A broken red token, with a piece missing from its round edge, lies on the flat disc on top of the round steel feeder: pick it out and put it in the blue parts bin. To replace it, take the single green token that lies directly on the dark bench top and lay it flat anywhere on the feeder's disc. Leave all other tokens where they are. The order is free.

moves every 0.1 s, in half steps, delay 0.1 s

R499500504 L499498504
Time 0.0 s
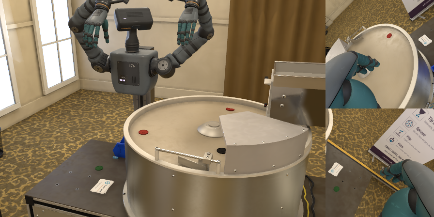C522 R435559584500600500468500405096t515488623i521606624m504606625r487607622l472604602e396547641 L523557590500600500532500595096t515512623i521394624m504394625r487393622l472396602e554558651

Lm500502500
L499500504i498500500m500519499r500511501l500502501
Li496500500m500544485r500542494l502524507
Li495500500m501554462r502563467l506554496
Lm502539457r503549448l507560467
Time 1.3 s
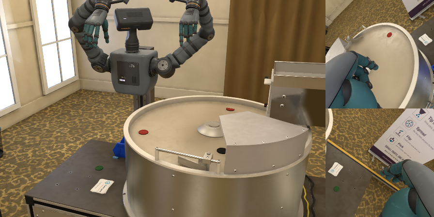C522 R435559584500600500468500405096t515488623i521606624m504606625r487607622l472604602e396547641 L525559589500600500532500595062t515506625i515402626m506456574r490460566l478461560e555559651

L556560468498496499500t500491495i500510488
L559564465498496499500t500489489i501511485
L561566466t500489484i501511489
L562566464501498498500t501490487i501505495e525558480
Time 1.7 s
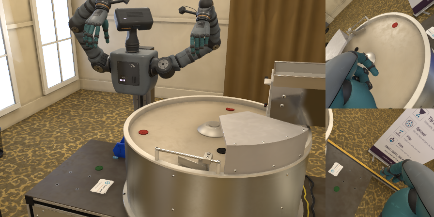C522 R435559584500600500468500405096t515488623i521606624m504606625r487607622l472604602e396547641 L537572582499600500530500595038t516492619i516420613m506456574r490460566l478461560e563571647

L562566464501496498500t500493493i500502499e520554482
L562566464t500497497i500503499e516550487
L560566464498496499500t500498499i500501499e512542492
L562566464t500497499i500503499m500500499r500500499l501500499
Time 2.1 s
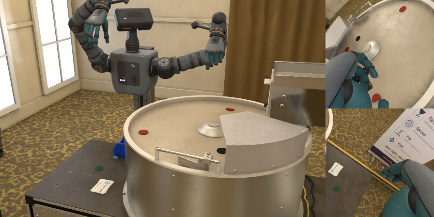C522 R435559584500600500468500405096t515488623i521606624m504606625r487607622l472604602e396547641 L552589572499600500528500596025t516481606i516427608m506456574r490460566l478461560e568585643

L558566463499496497500t500499500i500501500m500500501r499500500l501500500
L556568458t500499500i500502500m500501500r499500500
L550566455501496498500t501496500i501505499m500500498r500500498l500500498
L543562457t500501500i500501500m500499500r501500500l500501500
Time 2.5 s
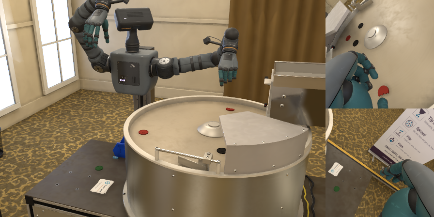C522 R435559584500600500468500405096t515488623i521606624m504606625r487607622l472604602e396547641 L564602564500600500526500597022t516479606i517428607m506457574r490460566l479461560e569589642

L531552465t500500501i499498501m500500501l500500501
L519538480498498499500t500501500r500500501
L507520492i500498500
L501506503
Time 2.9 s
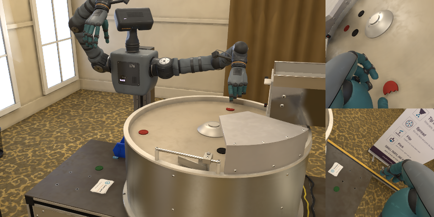C522 R435559583500600500468500405096t515488623i521606624m504606625r487607622l472604602e396547641 L572614556500600501524500597021t516479607i517428608m506457574r490460566l479461560e569592638

hold
hold
hold
hold
hold
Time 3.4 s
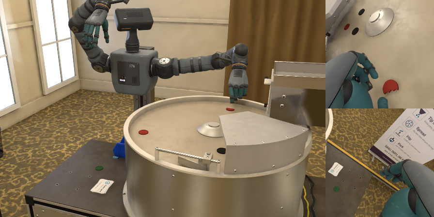C522 R435559584500600500468500405096t515488623i521606624m504606625r487607622l472604602e396547641 L572615555500600500524500597021t516479606i517428607m506457575r490460566l479461560e569592638

L496496505
hold
hold
L497500503
L494514498500502500500
